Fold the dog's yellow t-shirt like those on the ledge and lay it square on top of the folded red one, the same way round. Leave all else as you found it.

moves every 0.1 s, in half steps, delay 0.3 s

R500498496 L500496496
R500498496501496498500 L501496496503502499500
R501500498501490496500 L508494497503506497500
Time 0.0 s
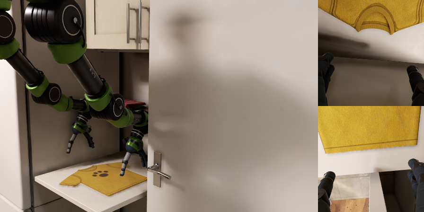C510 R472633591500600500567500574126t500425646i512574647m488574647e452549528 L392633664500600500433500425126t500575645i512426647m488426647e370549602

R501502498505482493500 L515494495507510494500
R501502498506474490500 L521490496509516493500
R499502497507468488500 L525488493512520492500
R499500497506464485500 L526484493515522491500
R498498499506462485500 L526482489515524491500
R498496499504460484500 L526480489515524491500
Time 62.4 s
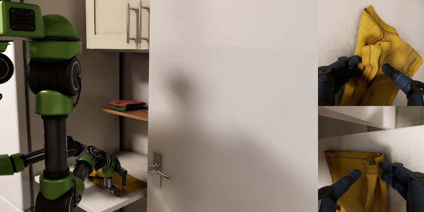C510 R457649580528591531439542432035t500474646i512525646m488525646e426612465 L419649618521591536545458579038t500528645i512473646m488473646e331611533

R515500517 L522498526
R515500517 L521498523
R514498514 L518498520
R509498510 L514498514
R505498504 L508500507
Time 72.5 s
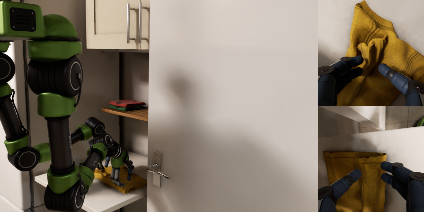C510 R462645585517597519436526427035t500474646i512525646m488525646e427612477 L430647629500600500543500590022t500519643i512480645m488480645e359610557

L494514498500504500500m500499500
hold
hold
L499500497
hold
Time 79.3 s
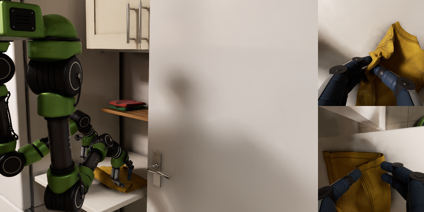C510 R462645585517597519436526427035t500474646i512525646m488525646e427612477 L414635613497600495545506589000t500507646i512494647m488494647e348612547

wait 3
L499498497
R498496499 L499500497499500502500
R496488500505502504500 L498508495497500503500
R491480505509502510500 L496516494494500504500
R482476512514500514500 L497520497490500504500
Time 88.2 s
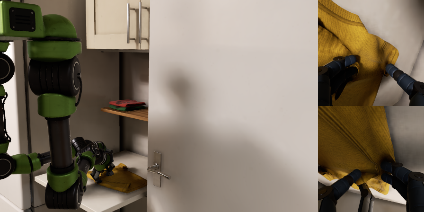C510 R433650608490583554426530440034t500474646i512525647m488525646e426611480 L435647637532582547545443568052t500535646i512466647m488466646e343612542

L514498519
L513498516
L509500510
hold
L502498501
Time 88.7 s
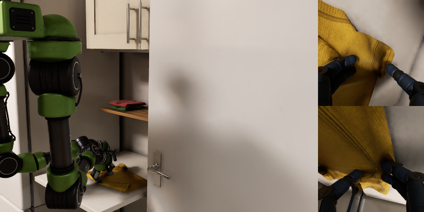C510 R433650608489583554426530440034t500474646i512525647m488525646e426611480 L438647641532582548545443568052t500535646i512466647m488466646e348612546

hold
hold
L503496503497500503500t500491500i500508500m500508500
L508490507491500505500t500488500i500512500m500512500
L512486513485500509500t500488500i500512500m500512500
L517484518481500514500t500496499i500503500m500503500
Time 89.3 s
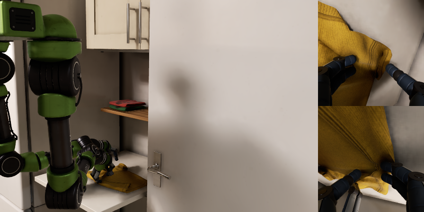C510 R433650608489583554426530440034t500474646i512525647m488525646e426611480 L439647643532582547546443568052t500535646i512466647m488466646e349612547

L519484523479500515500t500488496i500509498m500509498
Ri500507501 L522486526476500516500t500497499i500502499m500502499
L524490527476500516500t500491498i500507498m500508498
L527494528476500516500t500504502i500499501m500502500
R499504497 L528500531476500516500t500499500i500502500m500504499
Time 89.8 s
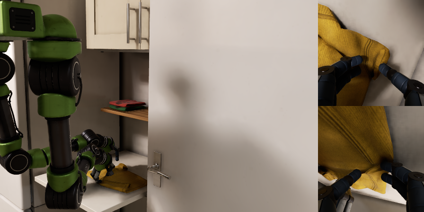C510 R433650608490583554426530440034t500474646i512525647m488525646e426611480 L442644646525590537550456575023t500518644i512480646m488477646e357610555

L530504534476500516500t500506501i500498501m500503500
L528506531476500516500t500504501i500498501m500503500
Ri500505501 L526508528477500514500
Ri500504501 L520510521480500513500m500505500
Ri500502501 L512516513482500512500m500501500
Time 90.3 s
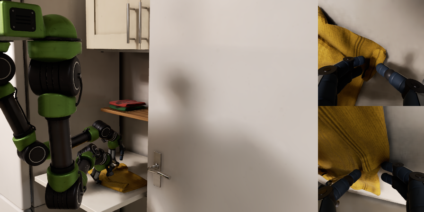C510 R433650608490583554426530440035t500474646i512527647m488525646e426611480 L448645653513597519554477581023t500519644i512481646m488477647e371604569

L506522507488500508500
L503526503493500506500
Ri500501501 L502526501497500503500
Ri500501500 L503522499497500501500
L501514498
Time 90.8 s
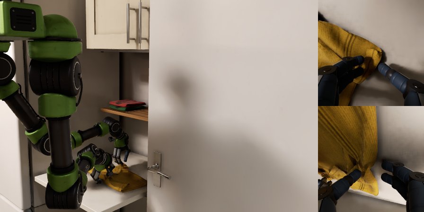C510 R433650608490583554426530440035t500474646i512527647m488525646e426611480 L451649656504600506555493583025t500522645i512480647m488480647e378598577

Ri500501500
hold
hold
Ri500500501 L502498501t500496500i500504500m500505500
Ri500499500 L503498503t500495500i500505500
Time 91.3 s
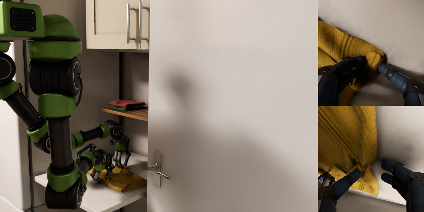C510 R433650608489583554426530440035t500474646i512526647m488525646e426611480 L451652657503600504555495583025t500522645i512480647m488480647e379598578

L505498504i500505500m500505500
L503498503t500495500i500505500m500506500
L503498503t500495500i500505500m500506500
L503498503t500495500i500505500m500506500
L502498505t500495500i500505500m500506500
L503498503t500495500i500506500m500506500
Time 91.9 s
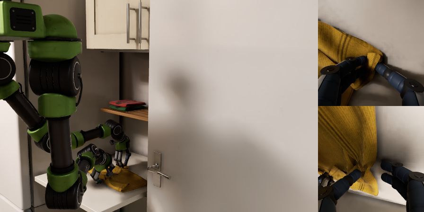C510 R433651608489583554426529440035t500474646i512525647m488525646e426611480 L452652658503600504555495583012t500515645i512486647m488487647e380597579

L501498503t500495500i500506500m500506500
Lt500495500i500506499m500507499
Lt500494500i500507499m500507499
Lt500498499i500507499
Lt500496498i500503498m500505498
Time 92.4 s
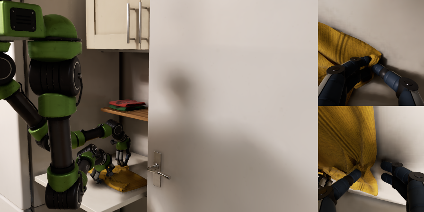C510 R433651608490583554426530440035t500474646i512525647m488525646e426611480 L453652659503600504555495583000t500510646i512492648m488493648e380596580

Ri500499500 Lt500486494i500511495m500512495
Lt500477488i500517491m500518490
Lt500472484i500521489m500523488
hold
Lm500522488
hold
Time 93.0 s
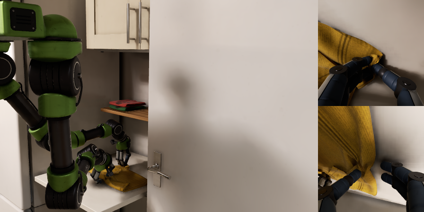C510 R433651608490583554426530440034t500474646i512525647m488525646e426611480 L453652659503600504555495583000t500508646i512495647m488496648e380596580

Rt500505500i500496500m500497501
R499490497502500501500t500506500i500495500m500496501
R497482497505500504500t500506500i500495500m500495500
R495472496507500505500t500501500i500499500m500498500
R494468498508500507500t500506498i500495499m500495499
R494468500507500509500t500501500i500498500m500497500
R494474504508500512500t500505499i500496499m500496499
R493480512508498512500t500499500i500501500m500499500
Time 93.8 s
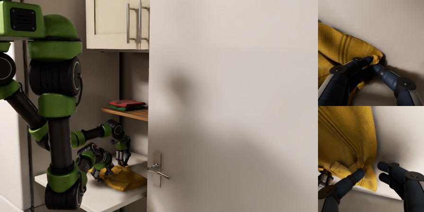C510 R432647607487581557425530441023t500480645i512519647m488520647e426611479 L453652659503600504555495583000t500508646i512495647m488496648e380596580

R493482523508498512500t500498500i500501500
R491484533508496512500
R491488539507496514500
R491490544507496514500
R493490545507498514500
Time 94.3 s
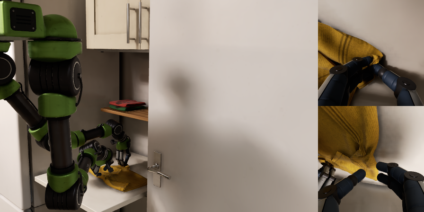C510 R431642611480577561423526442020t500481645i512518646m488518646e426611481 L453652659503600504555495583000t500508646i512495647m488496648e380596580

R493492545507498514500
R495494543507498514500
R498496542506498511500
R501500541505498509500
R504504543
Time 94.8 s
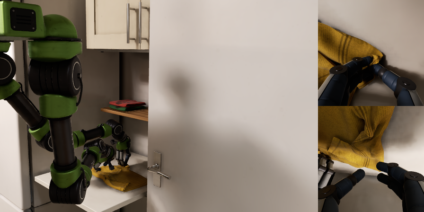C510 R429640621470571564422521441020t500481645i512518646m488518646e427610489 L453652659503600504555495583000t500508646i512495647m488496648e380596580

R506508543
R509512542
R508516538
R507518526
R504522517
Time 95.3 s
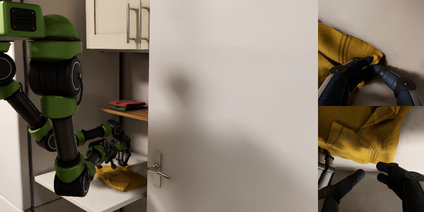C510 R430642631467568565422519441020t500481645i512518646m488518646e428608498 L453652659503600504555495583000t500508646i512495647m488496648e380596580

R501526507
R500530500
R499530497
R499524497
hold
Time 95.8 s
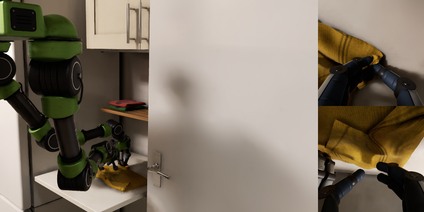C510 R431647636467568566422519441020t500481645i512518646m488518646e429606502 L453652659503600504555495583000t500508646i512495647m488496648e380596580

hold
R499500497
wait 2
R498500495
R497500492
R492498488i500500501
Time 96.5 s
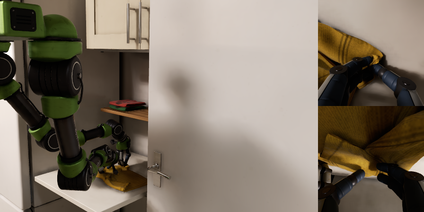C510 R431650636467568566422519441020t500481645i512518646m488518646e429606503 L453652659503600504555495583000t500508646i512495647m488496648e380596580

R488498487
R485498483i500501501
R485500483
R486500481
R486498481
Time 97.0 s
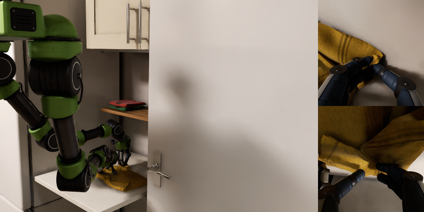C510 R429650634467568566422519441020t500481645i512517647m488518646e428607501 L453652659503600504555495583000t500508646i512495647m488496648e380596580

R486498481i500502500
R485500483
R485498483i500503500
R485498483
R486500481i500502501
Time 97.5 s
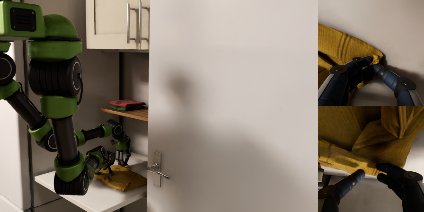C510 R426651630467568566422519441020t500481645i512517646m488518646e427608497 L453652659503600504555495583000t500508646i512495647m488496648e380596580

R487500484
R488498487
R489498489
hold
hold
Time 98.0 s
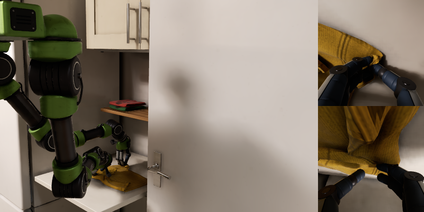C510 R423650627467568566422519441021t500481645i512518647m488518646e426609494 L453652659503600504555495583000t500508646i512495647m488496648e380596580

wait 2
R497500492
R492498488i500501500
R489496485
R490492487
R493482491
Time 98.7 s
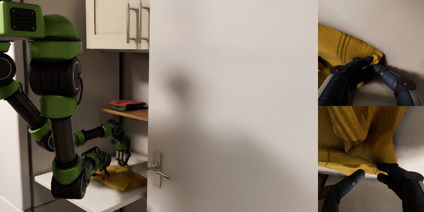C510 R422651626467568566422519441021t500481645i512518647m488518646e426609492 L453652659503600504555495583000t500508646i512495647m488496648e380596580

R497472492
R500466494i500499500
R503466493i500499500
R505466493
R505468493
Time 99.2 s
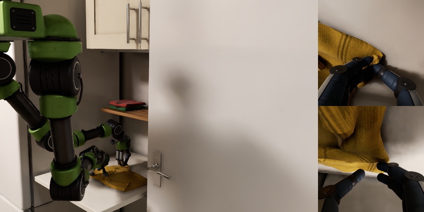C510 R421647624467568566422519441021t500481645i512519647m488518646e426610490 L453652659503600504555495583000t500508646i512495647m488496648e380596580

R507468492
R507472492
R507476492
R507482494
R504488495
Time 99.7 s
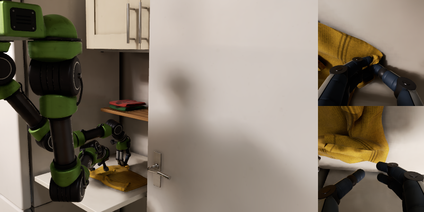C510 R422641623467568566422519441020t500481645i512518647m488518646e426610489 L453652659503600504555495583000t500508646i512495647m488496648e380596580

hold
hold
hold
hold
hold
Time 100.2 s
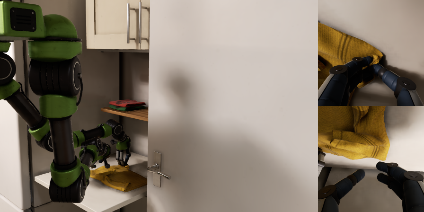C510 R423638622467568566422519441021t500480645i512518647m488518646e426610489 L453652659503600504555495583000t500508646i512495647m488496648e380596580

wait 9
R501498498t500499500i500502500m500502500
R512496496495500496500t500495500i500505500m500505500
R527492492489500489500
R548488489481498484500
R564486487474496479500
R577486486469496475500
R581488485468496472500
R584490484466496471500
R584492484466496473500
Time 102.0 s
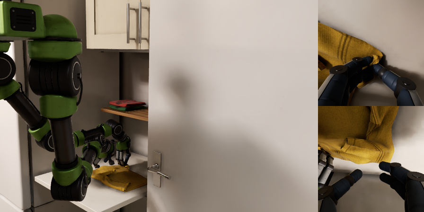C510 R432636620474578557424520438030t500476645i512523647m488523646e428609493 L453652659503600504555495583000t500508646i512495647m488496648e380596580

R582494484469498476500
R584498484473498481500
R584500484476498484500
R586502485476498486500
R586504485476500486500
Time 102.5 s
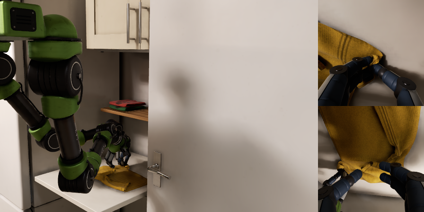C510 R450635617490593535430518431030t500476645i512523647m488523646e432606503 L453652659503600504555495583000t500508646i512495647m488496648e380596580

R585506487477500487500
R583510486477500487500
R578510488478498489500
R565510489480498490500
R549508492486498492500
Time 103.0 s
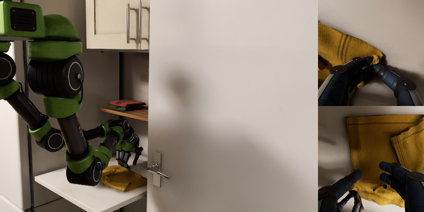C510 R470637614499598518432513427030t500476645i512523647m488523646e437602510 L453652659503600504555495583000t500508646i512495647m488496648e380596580

R528504494
R512500496497500497500
hold
hold
hold
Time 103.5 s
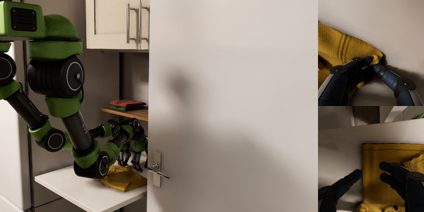C510 R481639612505600506434508425030t500476645i512523647m488523646e441599514 L453652659503600504555495583000t500508646i512495647m488496648e380596580

hold
L498490495503500499500
L495482491505500498500
L490470487509500493500
L485464483512500492500
L482460480515500491500
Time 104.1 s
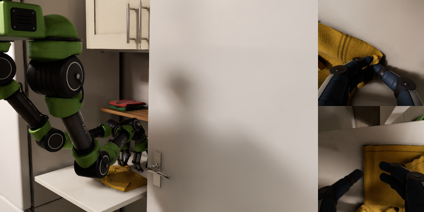C510 R482639612506600506434508425030t500476645i512523647m488523646e441599514 L453652659503600505555494583000t500508646i512495647m488496648e380597579

L479460477514500493500
L476462473511498494500
L473462470509498495500
L472466467506496496500
L469468466506496496500
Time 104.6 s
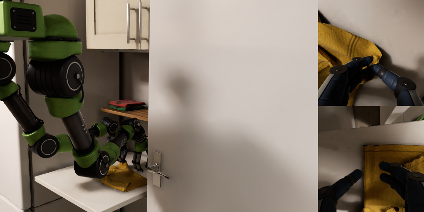C510 R482639612506600506434508425030t500476645i512523647m488523646e441599514 L449644655509599514555483582000t500508646i512495647m488496648e373603571

L469476464506496496500
L467484463
L468492461503498497500
L466498461
L466506461
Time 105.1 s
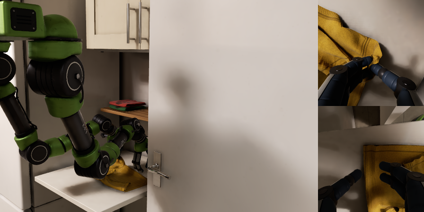C510 R482639612506600506434508425030t500476645i512523647m488523646e441599514 L443638648512597519552477582000t500508646i512495647m488496648e366607564

L466510461
L466514462
L467516463499500502500
L469520466
L472524467497500503500
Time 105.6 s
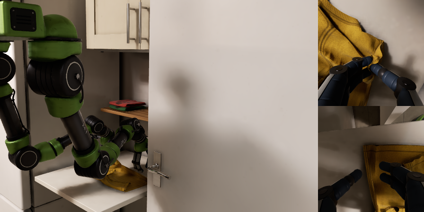C510 R482639612506600506434508425030t500476645i512523647m488523646e441599514 L436638640513597521551476582000t500508646i512495647m488496648e358610556

L473528470497500503500
L478530474497500503500
L481528477497500503500
L485522483497500501500
hold
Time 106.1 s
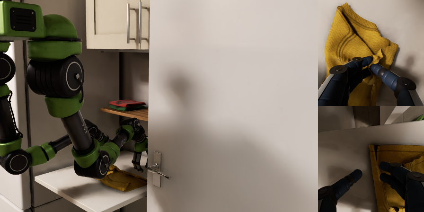C510 R482639612506600506434508425030t500476645i512523647m488523646e441599515 L430643633512598519551478583000t500508646i512495647m488496648e352611550

L496506494
hold
hold
hold
L497502497
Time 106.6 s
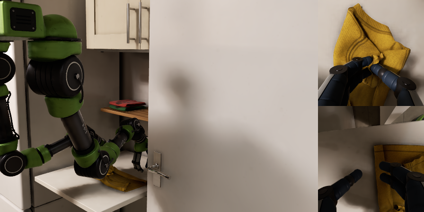C510 R482639612506600506434508425030t500476645i512523647m488523646e441599515 L428647631511598517552479583000t500508646i512495647m488496648e350612548

L494506493
L493510491
L493510491
L494508493
hold
hold
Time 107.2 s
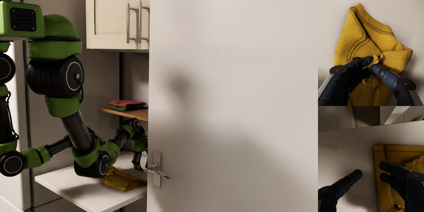C510 R482639612506600506434508425030t500476645i512523647m488523646e441599515 L427649630511598517552479583000t500508646i512495647m488496648e349612547

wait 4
L500498496t500476486i500518490m500520489
L498498495t500490493i500506495m500506494
L494496493t500509498i500488499m500488498
L494496493t500519500i500481500m500480499
L493496491t500521501i500479501m500478500
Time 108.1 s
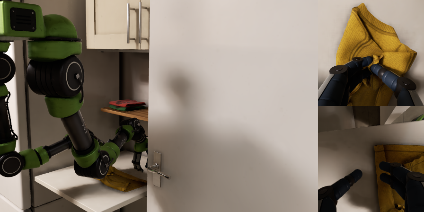C510 R482639612506600506434508425030t500476645i512523647m488523646e441599515 L426650629511598517552479583000t500508646i512495647m488496648e348612547

L495496491t500513501i500487501m500486501
L495496491t500504500i500495500m500494500
L494494493m500499500
L494494493
L494494493
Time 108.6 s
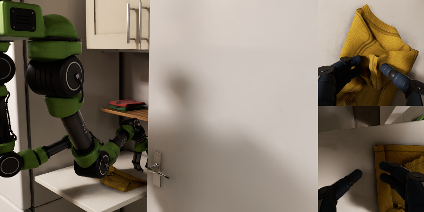C510 R482639612506600506434508425030t500476645i512523647m488523646e441599515 L425649628511598517552479583036t500528645i512474647m488474646e347612546

L494492493
L496486494
L496480494
L498474495
L498470495
